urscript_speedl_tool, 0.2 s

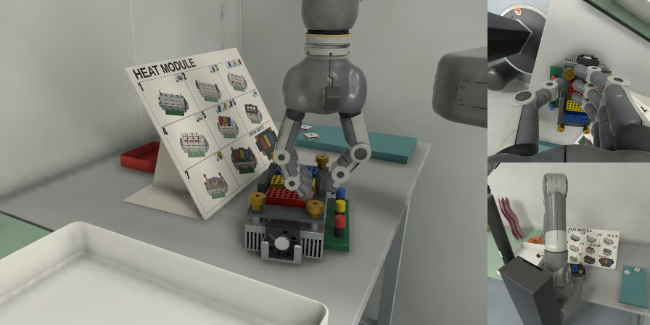R 109 235 558, 0 100 0, -99 0 14, 14, tips 0 -19 176, 30 17 178, 0 18 178, -30 17 178. Base. Camera 361, 0 35 94, 100 0 0

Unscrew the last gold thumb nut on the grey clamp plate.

speedl(in_tool([0.037, 0.002, 0.020, 0.01, -0.04, 0.37]), a=5)
rq_move(231)
set_thumb([0.000, 0.000, 0.000])
set_index([0.000, 0.000, 0.000])
set_middle([0.000, 0.000, 0.000])
set_ring([0.000, 0.000, 0.000])
set_base([0.000, 0.000, 0.00])
